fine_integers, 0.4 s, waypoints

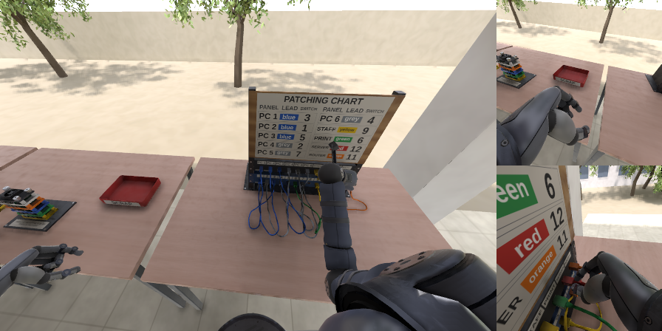R 439 -570 963, 56 -31 -76, -48 -87 0, 0, tips 16 39 123, 19 56 125, 6 45 65, -10 42 58, -22 41 52. L 438 336 995, 10 -64 -77, -99 -14 -1, 18, tips 15 -24 124, 15 -70 125, 6 -43 74, -10 -40 66, -22 -39 60. Base. Head -22 42. Camera 119 -29 1473, 69 -28 -66, -37 -93 0
43934,-57009,96343,27086,-6990,9899,0,1582,3938,12334,1914,5570,12464,612,4489,6473,-1026,4152,5785,-2158,4122,5233,43754,33555,99517,19615,-17012,7216,1771,1511,-2378,12438,1541,-6977,12549,629,-4320,7436,-992,-4015,6621,-2154,-3929,5958,0,0,0,-3837,7317

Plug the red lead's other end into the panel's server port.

45836,-57371,96430,27163,-6619,10151,0,1781,6138,11434,2013,3370,11464,611,4492,6460,-1026,4252,5585,-2155,4117,5142,44256,33401,99281,19629,-16989,7136,1777,1508,-2370,12470,1545,-6926,12513,617,-4331,7396,-997,-4009,6577,-2178,-3956,5894,24,0,10,-3813,7317
